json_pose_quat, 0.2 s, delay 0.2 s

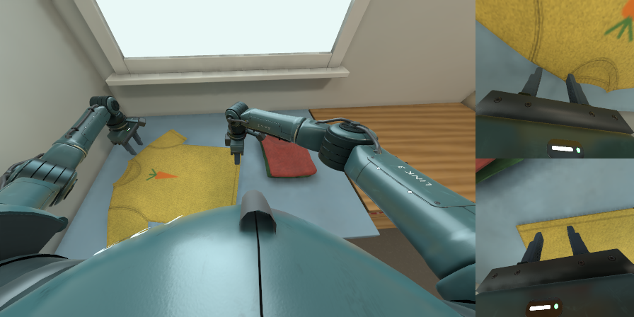R 515 45 53, -1 1 -100, -100 -7 1, 48. L 528 489 49, 0 0 -100, -100 2 0, 48. Base. Head 5 52. Camera 104 7 565, 61 5 -79, 9 -100 0
{"right": {"position": [0.515, 0.045, 0.053], "rotation": [0.001, 0.731, -0.683, -0.005], "gripper": 0.048}, "left": {"position": [0.528, 0.489, 0.049], "rotation": [0.001, -0.700, 0.715, 0.000], "gripper": 0.048}, "base": [0.000, 0.000, 0.000], "head": [0.088, 0.907]}

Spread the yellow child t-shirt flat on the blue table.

{"right": {"position": [0.521, 0.052, 0.043], "rotation": [0.000, 0.703, -0.711, -0.005]}, "left": {"position": [0.528, 0.491, 0.044], "rotation": [0.002, -0.699, 0.715, 0.001]}}
